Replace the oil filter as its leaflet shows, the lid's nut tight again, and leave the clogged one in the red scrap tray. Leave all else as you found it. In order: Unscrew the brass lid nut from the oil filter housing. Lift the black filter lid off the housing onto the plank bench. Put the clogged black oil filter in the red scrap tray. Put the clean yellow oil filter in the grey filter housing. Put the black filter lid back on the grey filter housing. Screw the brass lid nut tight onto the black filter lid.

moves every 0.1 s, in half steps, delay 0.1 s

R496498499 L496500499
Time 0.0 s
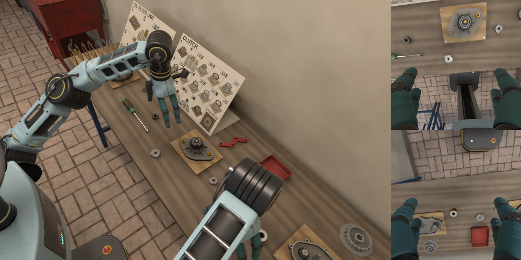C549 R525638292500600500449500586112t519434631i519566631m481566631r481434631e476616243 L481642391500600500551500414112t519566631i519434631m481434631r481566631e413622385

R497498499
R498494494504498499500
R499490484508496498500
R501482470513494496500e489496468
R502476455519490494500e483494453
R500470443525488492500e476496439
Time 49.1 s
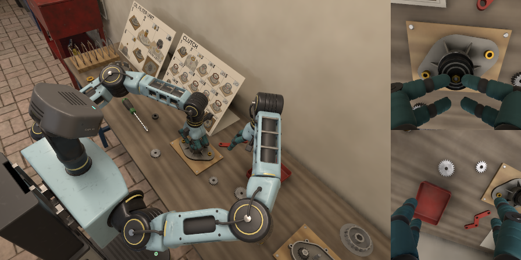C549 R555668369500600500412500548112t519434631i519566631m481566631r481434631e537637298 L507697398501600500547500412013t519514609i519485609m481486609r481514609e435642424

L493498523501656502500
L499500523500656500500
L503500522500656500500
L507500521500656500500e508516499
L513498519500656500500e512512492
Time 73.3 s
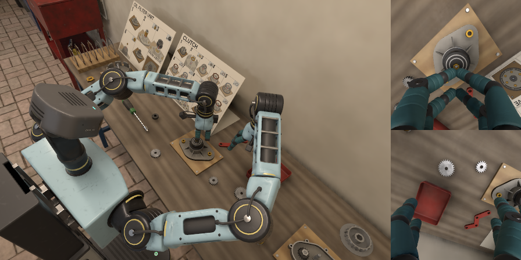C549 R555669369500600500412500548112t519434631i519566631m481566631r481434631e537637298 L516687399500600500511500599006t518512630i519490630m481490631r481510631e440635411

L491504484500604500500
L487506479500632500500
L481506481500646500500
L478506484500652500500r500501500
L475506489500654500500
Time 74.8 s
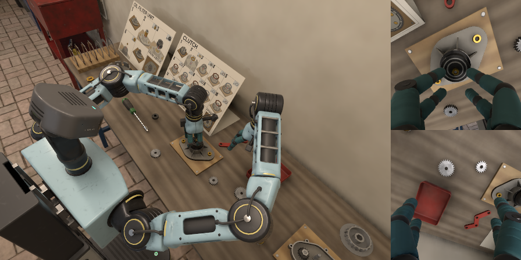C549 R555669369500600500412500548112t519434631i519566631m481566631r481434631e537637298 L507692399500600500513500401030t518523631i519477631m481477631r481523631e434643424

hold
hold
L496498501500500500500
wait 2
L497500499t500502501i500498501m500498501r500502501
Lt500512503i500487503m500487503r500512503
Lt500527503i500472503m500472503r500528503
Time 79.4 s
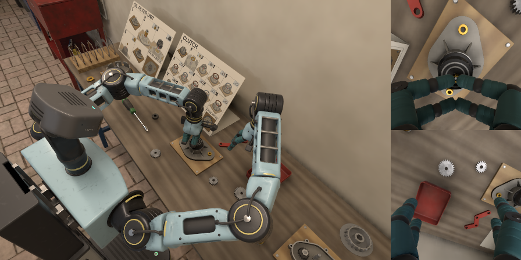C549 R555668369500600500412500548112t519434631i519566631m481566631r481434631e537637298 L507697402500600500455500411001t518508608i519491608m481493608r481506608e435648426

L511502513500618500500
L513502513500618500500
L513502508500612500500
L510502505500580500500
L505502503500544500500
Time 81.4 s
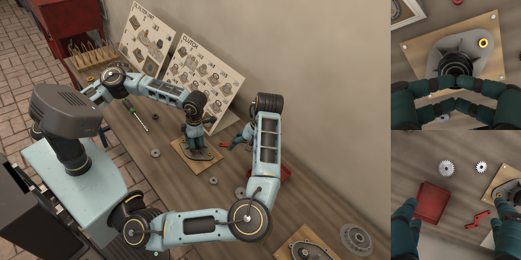C549 R555669369500600500412500548112t519434631i519566631m481566631r481434631e537637298 L507697397500600500553500415001t518508608i519491608m481494607r481505607e435644424

L516502484498344501500
L519502487500344500500e519484468
L521502493500344500500e519486468
L523502499500344500500e519486467
L523502505500344500500
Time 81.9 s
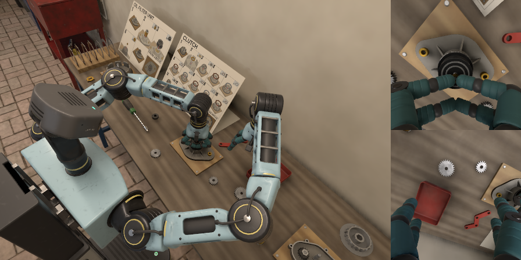C549 R555668369500600500412500548112t519434631i519566631m481566631r481434631e537637298 L512697395500600500600500510001t518508608i519491608m481494607r481505607e439641418

L520502510500344500500
L517502513499344498500
L514502517499346498500
L509502520499346498500
L504502524500344500500
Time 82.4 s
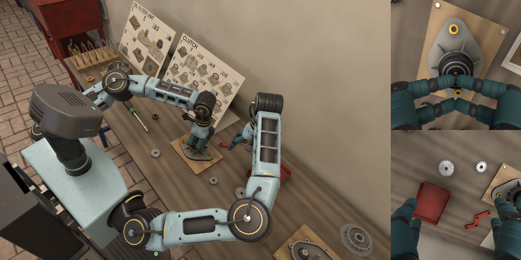C549 R555668369500600500412500548112t519434631i519566631m481566631r481434631e537637298 L515697398500600500536500593001t518508608i519491608m481494607r481505607e440639414

L499502523502344499500
L493502523502344499500
L490502520501352497500
L490502514499394498500
L494502508500442500500
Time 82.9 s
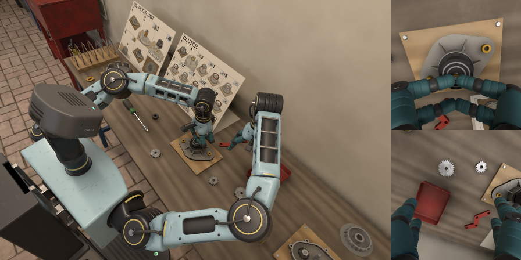C549 R555668369500600500412500548112t519434631i519566631m481566631r481434631e537637298 L515697403500600500438500579000t518508608i519491608m481494607r481505607e439636414

L497502503500478500500
hold
hold
hold
L498500501
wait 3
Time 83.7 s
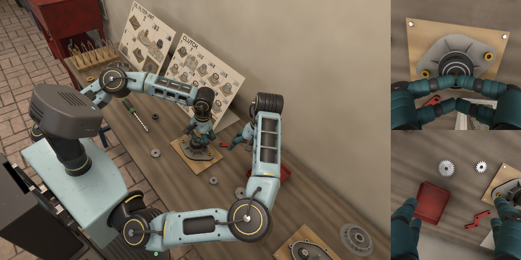C549 R555668369500600500412500548112t519434631i519566631m481566631r481434631e537637298 L514696403500600500431500572001t519508608i519491609m481494608r481506608e439636414

Lt500496498i500505497m500504497r500496497
L498502501t500499500i500501500m500501500r500499500
Lt500502500i500498500m500498500r500502500
Lt500504500i500496500m500496500r500504500
L498492501t500509500i500491500m500491500r500509500
L497482499t500516500i500483500m500486500r500515500
L497470499t500513500i500487500m500487501r500514501
L497470499t500507501i500493501
L497478499
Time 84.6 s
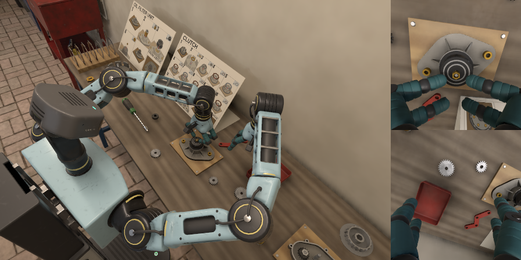C549 R555669369500600500412500548112t519434631i519566631m481566631r481434631e537637298 L515694403500600500431500572030t518523608i519477609m481480609r481520608e439635413

hold
hold
hold
L496498499m500499501r500501501
Lt500505506i500495506m500494507r500505507
Lt500517517i500482517m500481518r500518518
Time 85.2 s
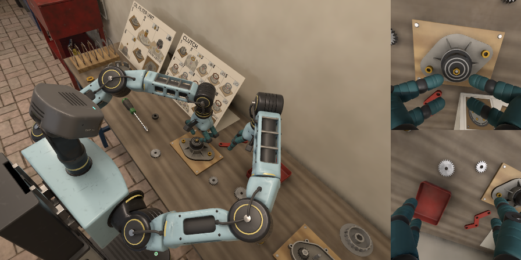C549 R555669369500600500412500548112t519434631i519566631m481566631r481434631e537637298 L515692403500600500431500572032t519524610i519476610m481476610r481524610e438634413

Lt500531521i500467521m500466521r500533521
Lt500535516i500466517m500466517r500534517
Lt500524507i500472507m500472507r500529507
Lt500511501i500484501
Lt500505499
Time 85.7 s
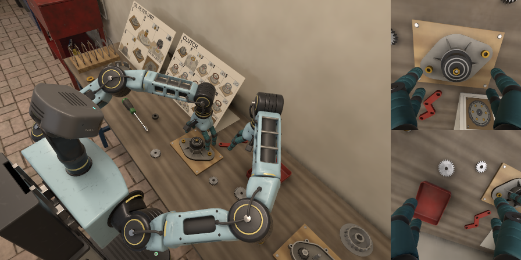C549 R555669369500600500412500548112t519434631i519566631m481566631r481434631e537637298 L515692403500600500431500572110t518563632i519437631m481437632r481564631e438634413

hold
Lt500497499i500507500m500506500r500494500
Lt500489500i500512500m500512500r500488500
L498500501t500488500i500512500r500488500
Lt500489500i500511500m500511500r500489500
L497502499500502500500t500489500i500511500m500511500r500489500
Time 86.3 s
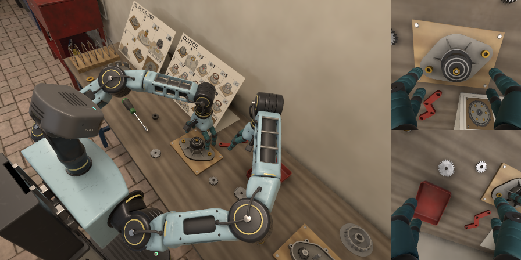C549 R555669369500600500412500548112t519434631i519566631m481566631r481434631e537637298 L515692403500600500431500572093t518554631i519445631m481445631r481555631e439635413

L496502499500504500500t500489500i500511500m500511500r500489500
Lt500489500i500511500m500511500r500489500
Lt500489500i500511500m500511500r500489500
L497500499t500489500i500511500m500511500r500489500
Lt500489500i500512500m500511500r500489500
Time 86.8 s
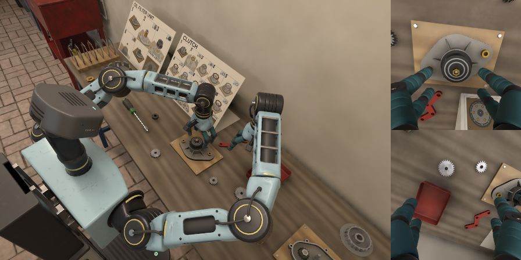C549 R555669369500600500412500548112t519434631i519566631m481566631r481434631e537637298 L515692403500600500432500573062t518538631i519460631m481460632r481541631e439635413

Lt500488500i500512500m500512500r500488500
Lt500488500i500512500m500512500r500488500
Lt500487500i500512500m500513500r500488500
Lt500494500i500511500m500512500r500488500
Lt500495500i500506500m500506500r500494500
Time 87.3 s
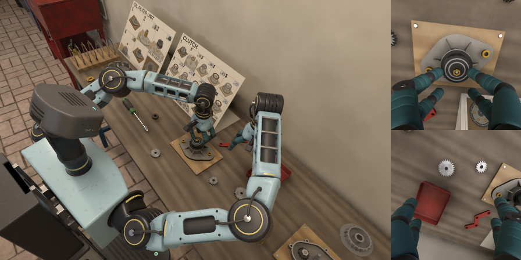C549 R555669369500600500412500548112t519434631i519566631m481566631r481434631e537637298 L515692403500600500432500573027t518520632i519477631m481476632r481524632e439635413

Lm500503499
L496500501t500495498i500506498m500505498r500495498
L497502503t500499500i500504500m500502500r500497500
Li500503500
L498502501
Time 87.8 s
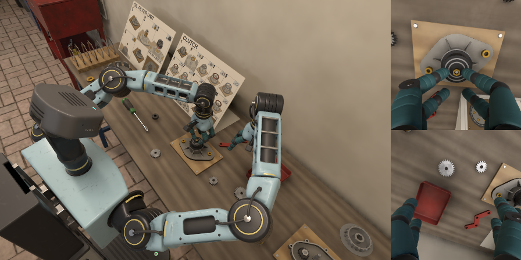C549 R555669369500600500412500548112t519434631i519566631m481566631r481434631e537637298 L515693403500600500432500573016t518516631i519483631m481483631r481517631e439635413

Li500499500
hold
Li500499500
Lt500501500
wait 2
Lt500495500i500504500m500506499r500494499
hold
Lm500506500r500494500
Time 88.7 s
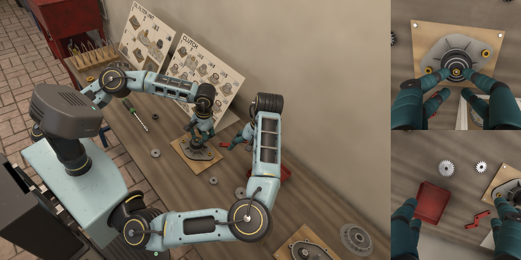C549 R555668369500600500412500548112t519434631i519566631m481566631r481434631e537637298 L515693403499600500432499573012t518514631i519485631m481486631r481514631e439635413

Lt500495500i500504500m500505500r500495500
Lt500495500i500504500m500504500r500496500
Lt500495500i500504500m500505500r500495500
L497504499t500501500i500499500m500505500r500495500
Lm500505500
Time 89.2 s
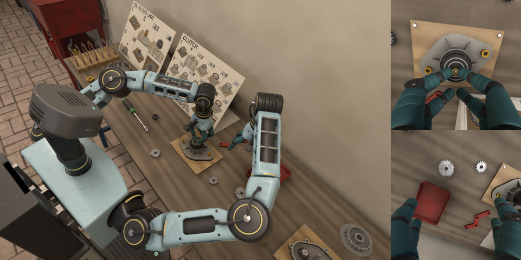C549 R555668369500600500412500548112t519434631i519566631m481566631r481434631e537637298 L515692403499600500432499573007t518511632i519487631m481492631r481507631e439635413

Lt500494497i500508497m500505497r500495497
Lt500488496i500516494m500513493r500487493
Lt500483492i500523489m500520487r500479487
hold
Lm500519489
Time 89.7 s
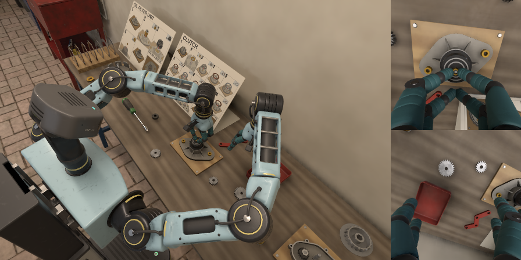C549 R555668369500600500412500548112t519434631i519566631m481566631r481434631e537637298 L515693403500600500432500573004t518509631i519489631m481495630r481505630e439635413

L497500499t500485493r500481489
L497498499
L497496499
L497494499
hold
L497492499
L497492499
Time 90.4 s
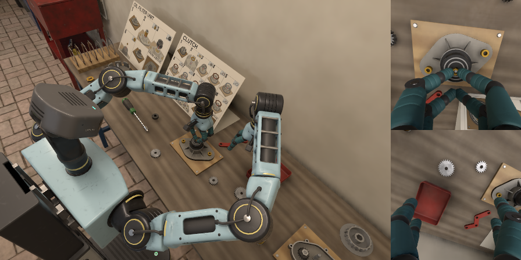C549 R555668369500600500412500548112t519434631i519566631m481566631r481434631e537637298 L515692403500600500432500573004t518509631i519489631m481495630r481505630e439635413

L497492499
L496490499
L496488499
L496484501
L496484501
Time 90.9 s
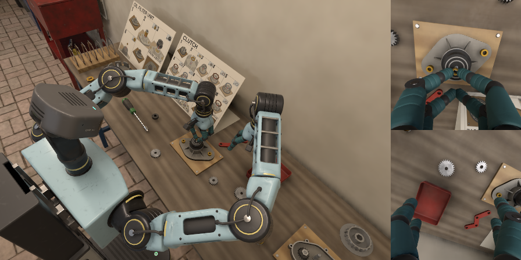C549 R555668369500600500412500548112t519434631i519566631m481566631r481434631e537637298 L515690403500600500432500573004t518509631i519489631m481495630r481505630e439634413

L497484499
L497486499
L497490499
hold
L496496499
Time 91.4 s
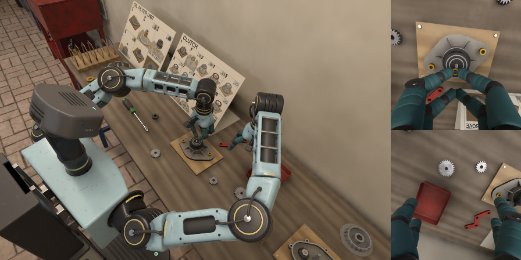C549 R555669369500600500412500548112t519434631i519566631m481566631r481434631e537637298 L515687403500600500432500573004t518509631i519489631m481495630r481505630e439633412

hold
hold
hold
R484504507500496500500t500509500i500491500m500491500r500509500 L491486505
R466510519500494500500t500512500i500488500m500488500r500512500 L483474512
R439522539500486500500t500511500i500489500m500489500r500511500 L462468531
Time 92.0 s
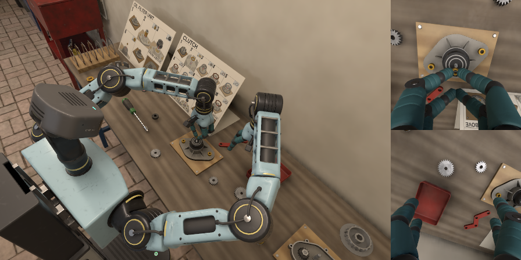C549 R553669370500600500411500547102t519441632i519560632m481560632r481440632e537637299 L514686404500600500432499573004t518509631i519489631m481495630r481505630e438632412

R417532555500482500500t500511499i500489499m500489499r500511499 L439472551
R395540570500476500500t500511500i500489500m500489500r500511500 L415480574
R383546578502474499500t500511500i500489500m500489500r500511500 L399486590
R373550581502474499500t500512500i500488500m500488500r500512500 L389490597
R373550581503474501500t500510500i500489500m500489500r500511500e484492581 L386492601
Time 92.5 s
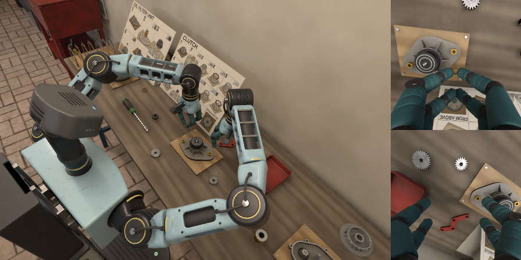C549 R533678384501600500405501532070t519458631i519544631m481544631r481456631e537637309 L498681419501600500432500573004t518509631i519489631m481495630r481505630e421627426

R380548577501474502500t500503500i500495500m500495500r500505500 L385492599
R390542570501474502500t500512499i500482498m500482498r500518498 L385492599i500523488
R412534554501480502500t500503500i500496500m500496500r500504500 L384494601
R437524539503486501500t500513498i500482497m500482497r500518497 L386494601
R465514522503492501500t500497500i500504500m500504500r500496500 L386494601e399514527
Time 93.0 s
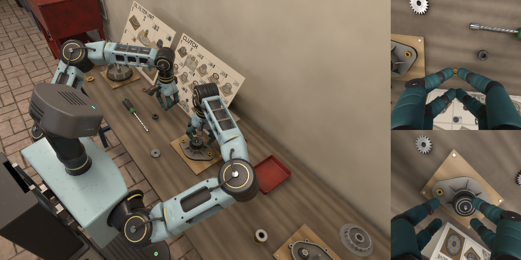C549 R513686398501600499401501517045t519469631i519530631m481530631r481470631e533636324 L475680440501600500432501574004t518509631i519489631m481495630r481505630e398627437

R484506509 L385494599
Rt500493501 L387492598
L387494598
L396494593
L407496581
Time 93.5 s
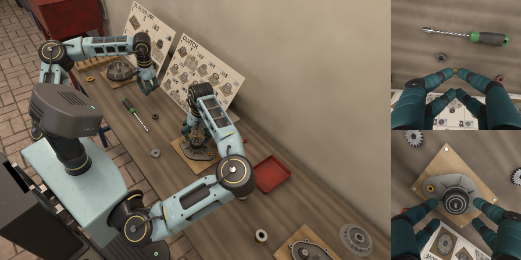C549 R511687400500600500401500515053t519465631i519534631m481534631r481466631e532636326 L453679461501600500432501574004t518509631i519489631m481495630r481505630e378632441

L426496564
L447496545
L468496525
L487498511
hold
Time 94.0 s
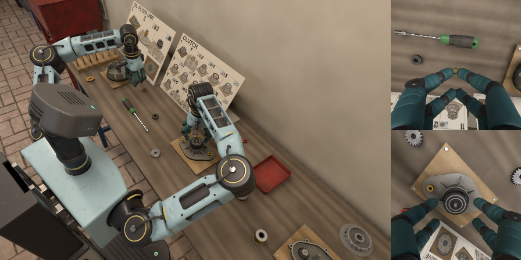C549 R511687400500600500401500515053t519465631i519534631m481534631r481466631e532636326 L442678470500600500432500573004t518509631i519489631m481495630r481505630e372635441

hold
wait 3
R501500496 L501498496
L503498495
hold
hold
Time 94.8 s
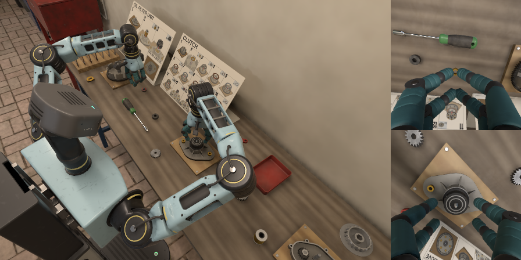C549 R511687399500600500401500515053t519465631i519534631m481535631r481466631e533636326 L442679470500600500432500573004t518509631i519489631m481495630r481505630e372635441

hold
hold
R499510498
R499524498
R499538498
R499546498
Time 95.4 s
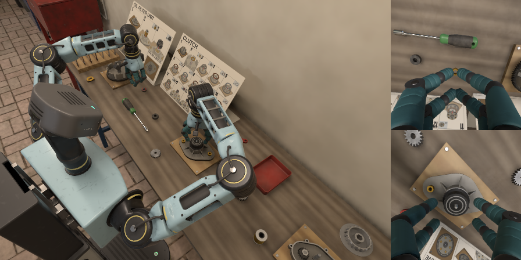C549 R511689399500600500401500515053t519465631i519534631m481535631r481466631e533637326 L443679470500600500432500573004t518509631i519489631m481495630r481505630e372635441

R499542498
R499532498
R499520496
hold
R499502498
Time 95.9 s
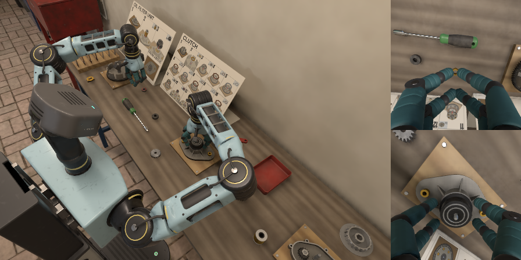C549 R511697399500600500401500515053t519465631i519534631m481535631r481466631e534640326 L443679470500600500432500573004t518509631i519489631m481495630r481505630e372635441

hold
hold
Rt500505500i500495500m500495500r500505500
hold
Rt500505500
Rt500505500i500495500m500495500r500505500
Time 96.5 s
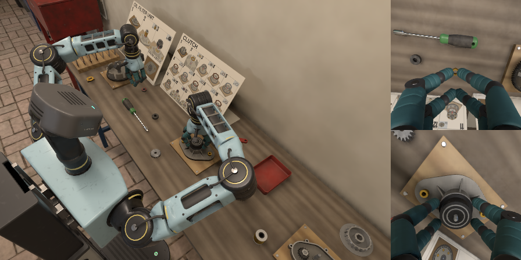C549 R511697400500600500401500515044t519470631i519530631m481530631r481470631e534640326 L443679470500600500432500573004t518509631i519489631m481495630r481505630e372635441

Rt500505500i500495500m500495500r500505500
Rt500505500
Rt500505500i500495500m500495500r500505500
Rt500505500i500495500m500495500r500505500
Rt500503500
Rt500503499
Rt500507497i500490497m500490497r500510497 Lt500486494i500523487
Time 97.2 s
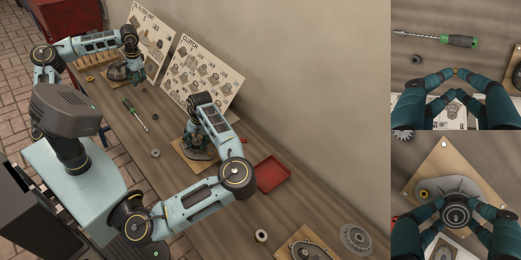C549 R511697400500600500401500515032t519476632i519525631m481525631r481475631e534640326 L443679470500600500432500573004t518509631i519489631m481495630r481505630e372635441

Rt500512496i500483494m500482494r500517494
R499494498t500513496i500480493m500480493r500520493
R499486498
R499472498r500518494
R499454498
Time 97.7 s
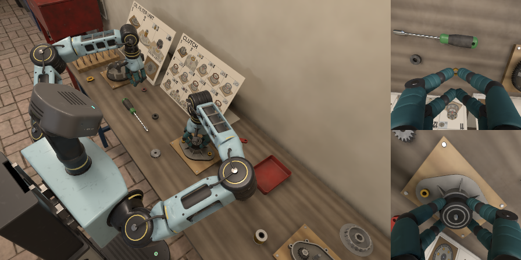C549 R511695400500600500401500515029t519478630i519523631m481523631r481477630e534639326 L443679470500600500432500573004t518510631i519490630m481495630r481505630e372635441

R496442501
R491436505
R478444524
R457458550
R436474576
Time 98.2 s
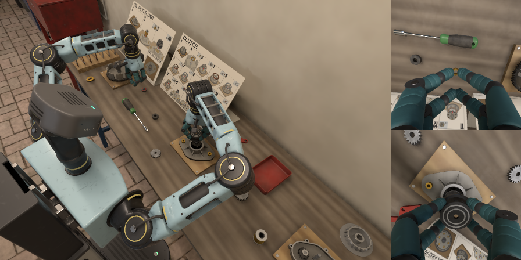C549 R508684403500600500401500515029t519478630i519523631m481523631r481477630e530635330 L443678470500600500432500573004t518510631i519490630m481495630r481505630e372635441

R418488598
R409502608
R408516610
R418534596
R434554576
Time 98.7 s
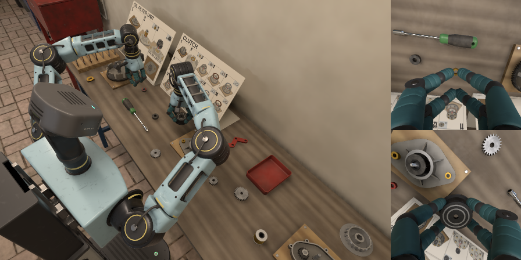C549 R491684425500600499401500515029t519478630i519523631m481523631r481477630e513637352 L442679470500600500432500573004t518510631i519490630m481495630r481505630e372635441

R455576550
R475594527
R491596511
R496584501
R499564498
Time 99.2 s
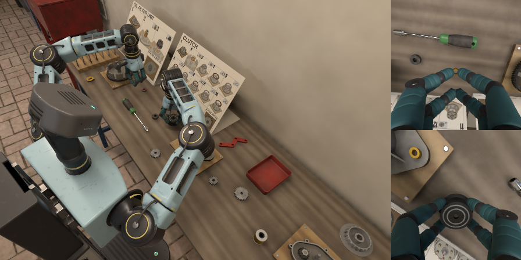C549 R486702432500600500401500515029t519478630i519523631m481523631r481477630e508645359 L443679470500600500432500573004t518510631i519490630m481495630r481505630e372635441

R499542496
R501524496
hold
hold
hold
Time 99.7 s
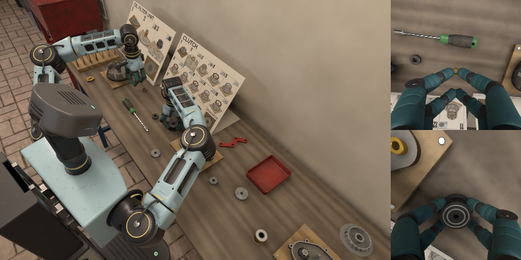C549 R486708432500600500401500515029t519478630i519523631m481523631r481477630e509647359 L443679470500600500432500573004t518510631i519490630m481495630r481505630e372635441

Li500522489
hold
R499500498t499509498i500486496m500486496r500514496
Rt500503499i500495499m500495499r500505499
Rt500499500i500501500m500501500r500499500
Rt500497500i500503500m500503500r500497500
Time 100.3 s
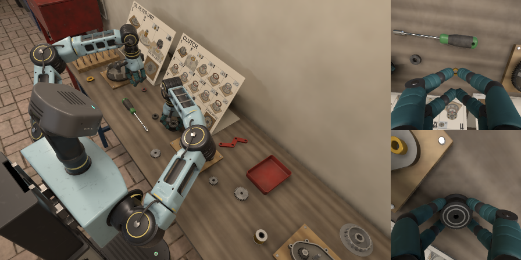C549 R486708432500600500401500515032t519477631i519524631m481525631r481476631e509647359 L443679470500600500432500573004t518509631i519489631m481495630r481505630e372635441

R501496496t500495500i500505500m500505500r500495500
R501482496t500492500i500507500m500507500r500493500
R501462496m500506500
R502434493t500496500i500503500m500503500
R506412487r500499500
R520404472e508452474
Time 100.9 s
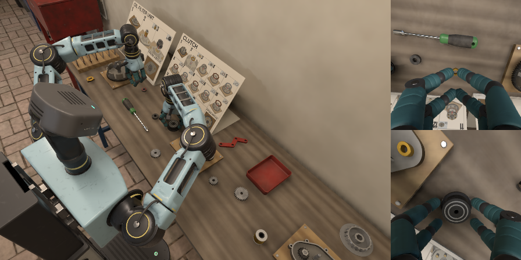C549 R486701432500600500401500515046t519469631i519531631m481531631r481469631e509643358 L443679470500600500432500573004t518509631i519489631m481495630r481505630e372635441

R537412452
R560434426
R577454401
R591476386
R594494381
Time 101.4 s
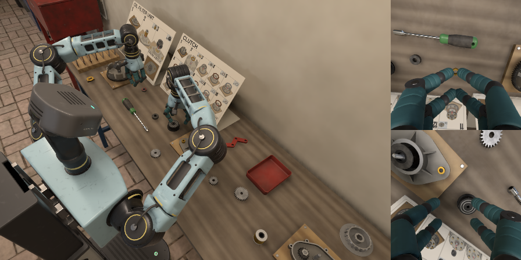C549 R496686419500600501401500515046t519469631i519531631m481531631r481469631e521635343 L443679470500600500432500573004t518509631i519489631m481495630r481505630e372635441

R584514390
R568530411
R545546439
R524558465
R510556484
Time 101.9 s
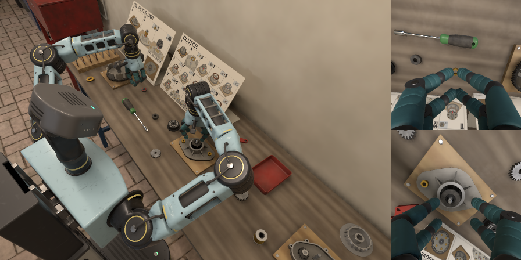C549 R510691401500600501401500515046t519469631i519531631m481531631r481469631e533638326 L443678470500600500432500573004t518509631i519489631m481495630r481505630e372635441

R504544492
R501526496
hold
hold
hold
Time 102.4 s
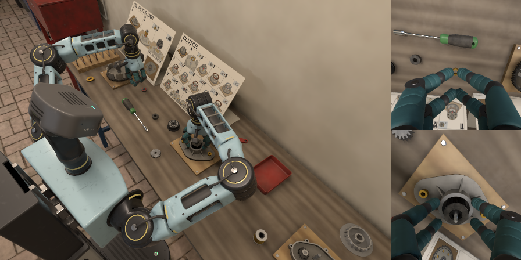C549 R511698400500600500401500515046t519469631i519531631m481531631r481469631e534640326 L443678470500600500432500573004t518509631i519489631m481495630r481505630e372635441

Rt499504500i500495500m500495500r500505500
hold
Rt500504500
Rt500504500i500495500m500495500r500505500
Rt500504500i500495500m500496500r500504500
Rt500504500m500496500r500504500
Rt500504500i500496500m500496500r500504500
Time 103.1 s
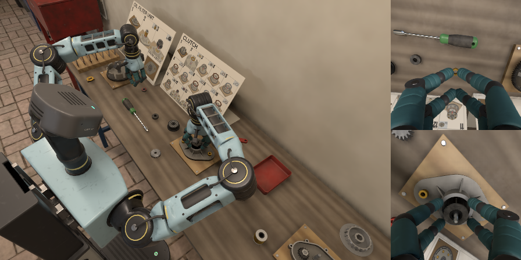C549 R511698400500600500401500515031t518476631i519523631m481524631r481476631e534640326 L443679470500600500432500573004t518509631i519489631m481495630r481505630e372635441

Rt500504500i500496500m500496500r500504500
Rt500504500i500496500m500496500r500504500
Rt500504500i500496500m500496500r500504500
Rt500504500i500496500m500496500r500504500
Rt500504500i500496500m500496500r500504500
R499498498t500499500i500501500m500496500r500499500
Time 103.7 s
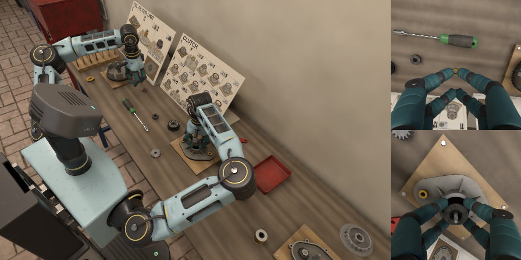C549 R511698400500600500401500515020t519482631i519518631m481518631r481482631e534640326 L443679470500600500432500573004t518509631i519489631m481495630r481505630e372635441

R499490498t500502499i500496499m500497499r500503499
R499478498t500507498i500489496m500490497r500510497
R499456498t500512496i500482493m500485494r500518493
R499436498t500508497i500487495m500489495r500513495
R501420497i500487495m500490496
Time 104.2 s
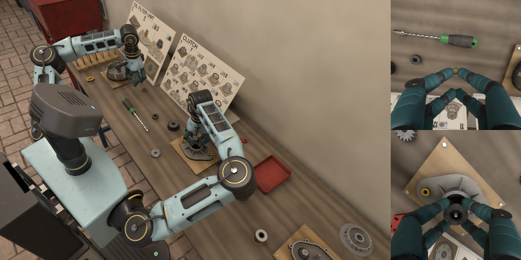C549 R511692400500600500401500515016t519484630i519516631m481515630r481485630e533638326 L443679470500600500432500573004t518509631i519489631m481495630r481505630e372635441

R505414496
R525428488t500507498i500486495m500489496r500512496
R551446477t500508497i500484493m500488495r500514494
R589468463t499509497i500482493m500486494r500516494e514496458
R617484453t499508497i500484493m500488495r500514494
